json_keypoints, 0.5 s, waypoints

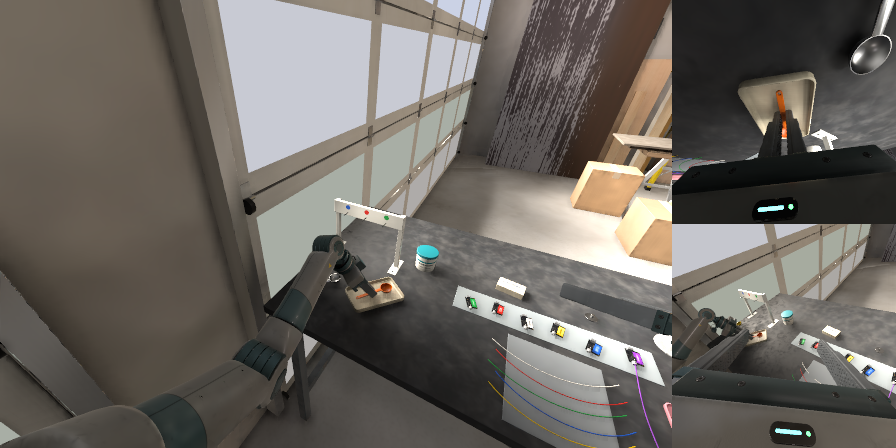R 603 -278 1134, 74 52 -42, 40 -85 -33, 128. L 792 147 824, 35 -44 -83, 78 63 0, 9. Camera 139 30 1489, 80 30 -53, 35 -94 0
{"right": {"points": [513.8, -340.7, 1184.4, 573.2, -215.5, 1158.5, 633.1, -341.5, 1109.2]}, "left": {"points": [749.3, 199.4, 923.0, 803.1, 156.2, 823.7, 780.7, 138.1, 823.7]}}

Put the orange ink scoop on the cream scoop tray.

{"right": {"points": [514.1, -340.8, 1184.3, 573.4, -215.6, 1158.4, 633.4, -341.6, 1109.2]}, "left": {"points": [750.6, 199.1, 923.6, 811.9, 162.9, 823.8, 773.1, 131.6, 823.8]}}
